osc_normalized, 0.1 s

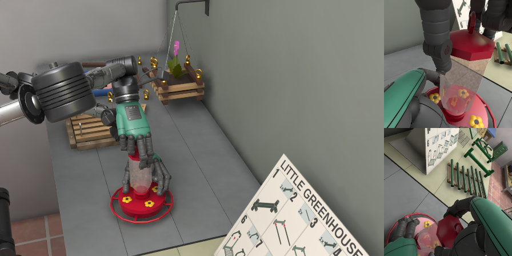R 490 -133 158, -3 3 -100, 1 -100 -3, 50, tips 16 19 124, 24 83 125, 6 85 125, -10 40 66, -21 39 59. L 495 -132 45, -30 -60 -75, -85 52 -8, 77, tips 25 -2 125, 24 -93 125, 11 -94 124, -10 -41 64, -21 -40 58. Base. Camera 233 -1127 881, 31 79 -53, 93 -36 2

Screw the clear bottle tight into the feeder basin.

[-0.002, 0.005, -0.002, -0.002, 0.003, -0.319, 0.30, 0.002, 0.026, -0.007, -0.004, -0.014, 0.000, 0.001, -0.016, -0.001, 0.000, 0.000, 0.000, 0.000, 0.000, 0.000, 0.000, 0.000, 0.000, 0.000, 0.000, 0.000, -0.58, 0.000, 0.000, 0.000, 0.000, 0.000, 0.000, 0.000, 0.000, 0.000, 0.000, 0.000, 0.000, 0.000, 0.000, 0.000, 0.000, 0.000, 0.000]
